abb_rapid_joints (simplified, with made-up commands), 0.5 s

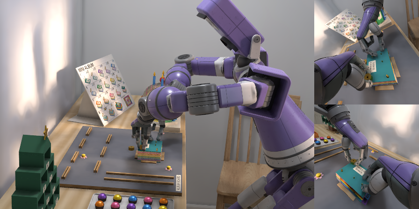R joints 111 41 -100 128 40 -56 91, 435 19 76, -10 33 -94, 95 31 1, 13, tips 15 33 124, 23 61 125, 6 61 125, -10 41 66. L joints 130 53 -116 112 97 -35 -14, 477 112 76, 0 1 -100, -40 92 1, 15, tips 16 -31 125, 24 -62 125, 6 -61 125, -10 -41 58. Torso joints 381. Base. Camera 365 1854 763, 4 -96 -28, -100 -5 6
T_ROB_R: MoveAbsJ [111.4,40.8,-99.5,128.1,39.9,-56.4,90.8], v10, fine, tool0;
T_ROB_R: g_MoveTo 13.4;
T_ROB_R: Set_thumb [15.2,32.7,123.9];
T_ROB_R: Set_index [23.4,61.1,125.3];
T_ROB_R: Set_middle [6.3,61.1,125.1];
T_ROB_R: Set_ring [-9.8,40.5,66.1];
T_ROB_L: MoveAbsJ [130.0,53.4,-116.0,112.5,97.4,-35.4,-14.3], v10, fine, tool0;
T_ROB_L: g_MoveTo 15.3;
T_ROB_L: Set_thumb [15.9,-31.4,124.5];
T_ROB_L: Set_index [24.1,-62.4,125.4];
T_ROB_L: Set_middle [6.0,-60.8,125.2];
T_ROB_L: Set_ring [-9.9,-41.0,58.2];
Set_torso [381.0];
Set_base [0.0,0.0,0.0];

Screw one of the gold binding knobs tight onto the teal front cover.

T_ROB_R: MoveAbsJ [111.7,40.6,-100.5,127.9,39.6,-55.9,91.3], v10, fine, tool0;
T_ROB_R: g_MoveTo 14.5;
T_ROB_R: Set_thumb [15.2,32.5,123.9];
T_ROB_R: Set_index [23.3,61.1,125.3];
T_ROB_R: Set_middle [6.2,62.9,126.3];
T_ROB_R: Set_ring [-9.8,40.8,65.7];
T_ROB_L: MoveAbsJ [119.2,41.9,-102.1,88.8,126.9,-69.2,-82.7], v200, fine, tool0;
T_ROB_L: g_MoveTo 0.6;
T_ROB_L: Set_thumb [16.4,-47.1,119.8];
T_ROB_L: Set_index [22.8,-54.2,122.8];
T_ROB_L: Set_middle [5.7,-54.5,122.6];
T_ROB_L: Set_ring [-9.9,-41.8,56.7];
Set_torso [382.8];
Set_base [-0.1,0.0,0.0];
